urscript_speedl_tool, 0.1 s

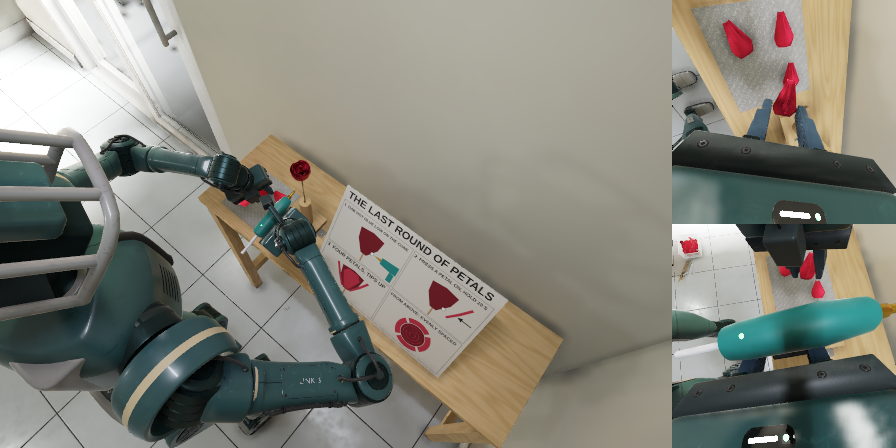R -164 909 465, -37 78 50, 64 -17 75, 45. L -210 948 589, 23 93 28, 87 -32 37, 33. Base. Camera 1062, -1 89 46, 100 1 0

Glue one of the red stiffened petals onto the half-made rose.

speedl(in_tool([0.002, 0.011, 0.004, 0.00, 0.00, 0.00]), a=5) # right
rq_move(152) # right
speedl(in_tool([0.007, 0.066, -0.136, -0.10, -0.02, 0.99]), a=5) # left
rq_move(179) # left
set_base([0.000, 0.000, 0.00])
